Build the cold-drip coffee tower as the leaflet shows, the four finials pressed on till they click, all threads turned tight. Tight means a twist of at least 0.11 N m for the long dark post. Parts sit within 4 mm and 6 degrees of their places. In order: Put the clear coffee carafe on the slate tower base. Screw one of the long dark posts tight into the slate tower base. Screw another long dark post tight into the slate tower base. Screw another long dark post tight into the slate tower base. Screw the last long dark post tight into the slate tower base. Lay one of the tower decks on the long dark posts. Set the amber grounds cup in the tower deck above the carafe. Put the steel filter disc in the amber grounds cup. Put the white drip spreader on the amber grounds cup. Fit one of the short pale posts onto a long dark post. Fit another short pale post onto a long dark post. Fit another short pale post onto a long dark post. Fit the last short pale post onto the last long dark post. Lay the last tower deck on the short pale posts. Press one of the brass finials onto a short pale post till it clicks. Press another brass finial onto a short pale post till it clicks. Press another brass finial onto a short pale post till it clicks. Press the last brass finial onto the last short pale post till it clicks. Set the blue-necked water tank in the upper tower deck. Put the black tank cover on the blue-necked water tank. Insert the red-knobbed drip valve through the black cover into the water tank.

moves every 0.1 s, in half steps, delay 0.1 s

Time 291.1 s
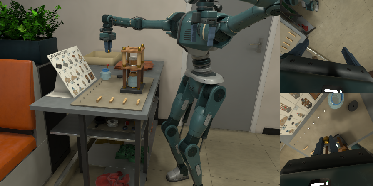C520 R449570649500600500563500578019e497527707 L566533495499600499536500407110e640492500

R608450480
R601456481e512478516
R591464483
R567482486
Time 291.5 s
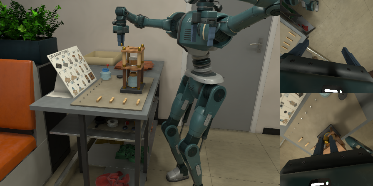C520 R472559645499600500563500578019e501523712 L566533495499600499536500407110e640492500

R540498492
R518504495
hold
hold
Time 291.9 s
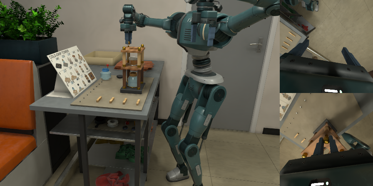C520 R482556643500600500563500578019e502522714 L566533495499600499536500407110e640492500

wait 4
R500502500
R501504502
R499506503502500499500
R498508501
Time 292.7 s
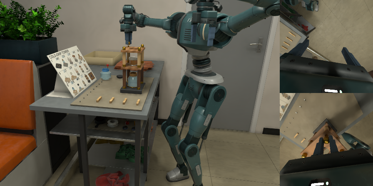C520 R482557643500600500562500578019e502522714 L566533494499600499536500407110e640492500

R500508500
R500508500
R500508500
R500510500
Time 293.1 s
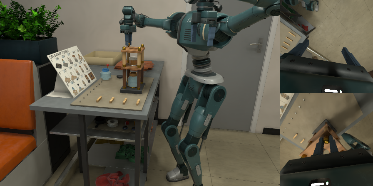C520 R482559644501600501563499578019e502523714 L566533495499600499536500407110e640492500

R500508500
R500508500
R500510500
R500514500
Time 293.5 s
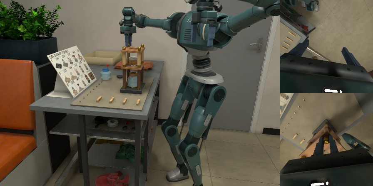C520 R482560644501600501563499578019e502523714 L566533495499600499536500407110e640492500

R500520500
R500524500
R500500500
hold
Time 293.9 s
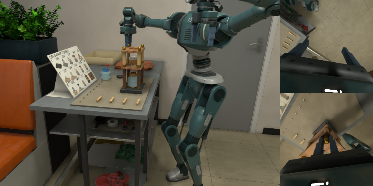C520 R482561644500600501563499578019e502523714 L566533495499600499536500407110e640492500

hold
hold
hold
hold
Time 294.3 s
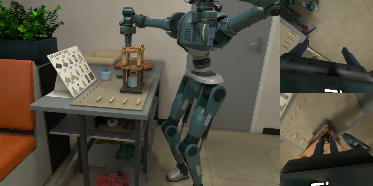C520 R482561644501600501563499578019e502524714 L566533495499600499536500407110e640492500

R500498500500500500512
R502498499
hold
R500500500
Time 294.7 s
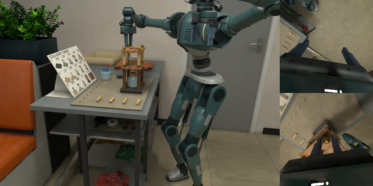C520 R482560643501600501562499578031e502523714 L566533495499600499536500407110e640492500

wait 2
R491490508
R478484518500500500540
R458510538500500500540
R440542554500500500540
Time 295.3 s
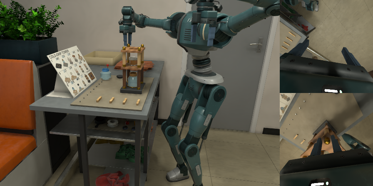C520 R480558645501600501562499578032e503523715 L566533494499600499536500407110e640492500

R429564564500500500534
R424572567
R422574568
R421576569
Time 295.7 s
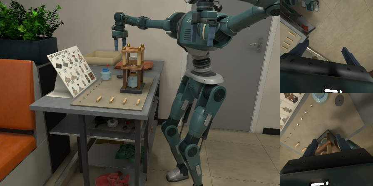C520 R465571658501600500563499578068e507527720 L566533495499600499536500407110e640492500

R422576568
R422574568
R423574565499498503500
R428574562
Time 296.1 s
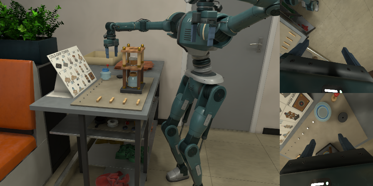C520 R447587674502600500563499578075e507532719 L566533495499600499536500407110e640492500

R446566546e483514477
R466554529
R483528511
hold
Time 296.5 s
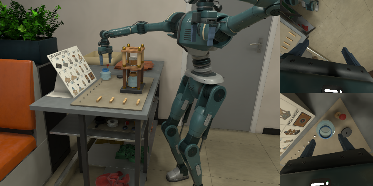C520 R435602684501600500562499578075e503536715 L566533495499600499536500407110e640492500

R499500498
hold
hold
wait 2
R501520497
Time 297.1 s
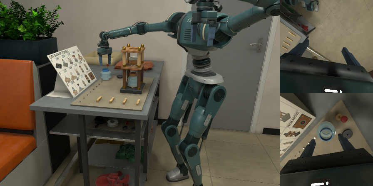C520 R435603684501600500562500578075e503536714 L566533495499600499536500407110e640492500

R500540496
R498544497
R500538500500502500500
R500528500
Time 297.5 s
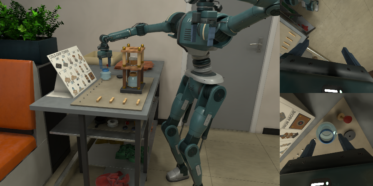C520 R435610684501600500562500578075e502539713 L566533495499600499536500407110e640492500

R500522500
hold
hold
hold
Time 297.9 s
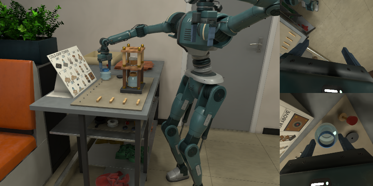C520 R435615683501600500563500578075e502540712 L566533495499600499536500407110e640492500

R500500500500500500460
R500500500500500500460
R500500500500500500460
R500500500500500500460
R500500500500500500460
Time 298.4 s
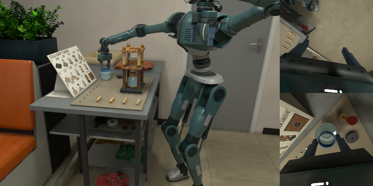C520 R435615683501600500563500578057e502540712 L566533495499600499536500407110e640492500

R500500500500500500490
R500500500500500500490
R500500500500500500490
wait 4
R510470496
R525438491
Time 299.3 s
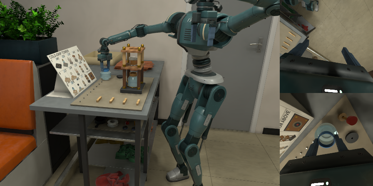C520 R435615684501600500563500578053e502540712 L566533495499600499536500407110e640492500

R553420483
R577416475
R587414469
R583412462
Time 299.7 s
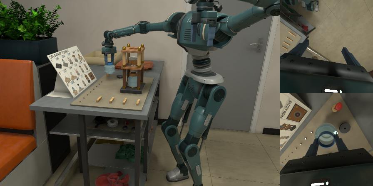C520 R446599680500600500563500578053e509534721 L566533495499600499536500407110e640492500

R561406450
R536402437
R508400426
R486400421e446472444 Le500500500
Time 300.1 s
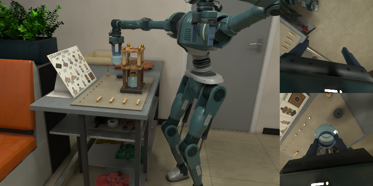C520 R459578670500600500563500578053e511529724 L566533495499600499536500407110e640492500

R472404421e442466430
R471406419e444464422
R489410415497498499500e457446428
R514414413e478418443
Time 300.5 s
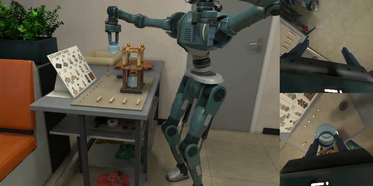C520 R455557653501600500563499578053e499522710 L566533495499600499536500407110e640492500

R549428424e494426464
R581444433e504442481
R602464445e507460493
R612474453e506472494
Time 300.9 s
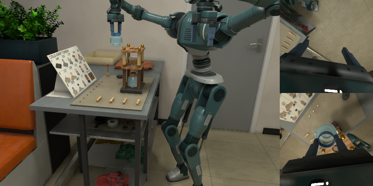C520 R465541635500600500562500579053e497507701 L566533494499600499536500407110e640492500

R605488460e503482493
R589502468
R558522480
R530534488
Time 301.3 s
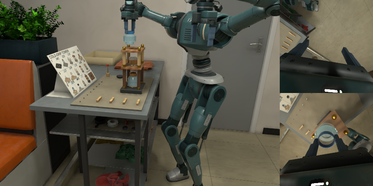C520 R487538627500600500562500579053e498502699 L566533494499600499536500407110e640492500

R511526495
hold
hold
hold
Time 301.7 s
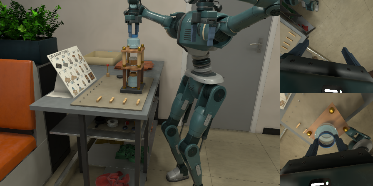C520 R491542625501600500562500579053e497504699 L566533495499600499536500407110e640492500

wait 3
R501500502
R503504505501500502500
R503506505
R499508503
R500508500
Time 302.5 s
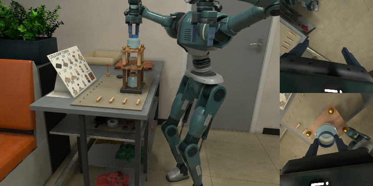C520 R491543626500600500562500579053e497504700 L566533495499600499536500407110e640492500

R500508500
R500508500
R500510500
R500510500
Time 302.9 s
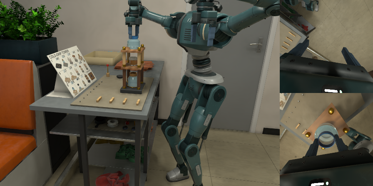C520 R491545626500600500562500579053e497505700 L566533495499600499536500407110e640492500

R500508500
R500508500
R500508500
R500508500
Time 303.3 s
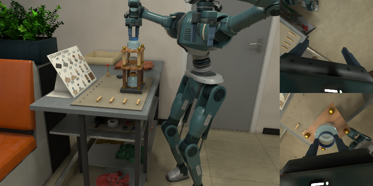C520 R491547626500600500562500579053e497506700 L566533495499600499536500407110e640492500

R500508500
R500500500
hold
hold
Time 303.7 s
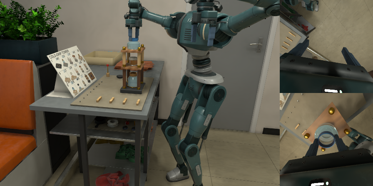C520 R491548626500600500562500579053e497506701 L566533495499600499536500407110e640492500

hold
hold
hold
R500500500500500500515
hold
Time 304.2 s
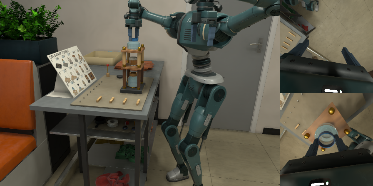C520 R491548626500600500562500579054e497506700 L566533495499600499536500407110e640492500

hold
hold
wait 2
R501468502
R497440507500498500500
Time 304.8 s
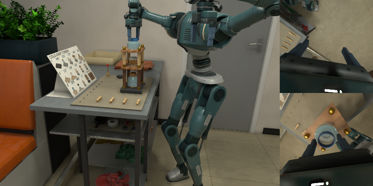C520 R491548626500600500562500579068e497506700 L566533495499600499536500407110e640492500

R490444525500490500500
R480466548502480499507
R472508572502470499500
R465546588500464500500
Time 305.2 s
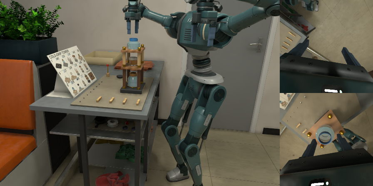C520 R489537632500600500555499583070e499504703 L566533494499600499536500407110e640492500

R461566593501462502500
R461570596501460502500
R463570594500460500500
R463570594500460500500
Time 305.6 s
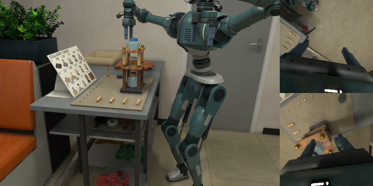C520 R481550652500600500529500596075e508515719 L566533495499600499536500407110e640492500

R461570596501460502500
R461570596501460502500
R463570594501458502500
R463570592501460502500
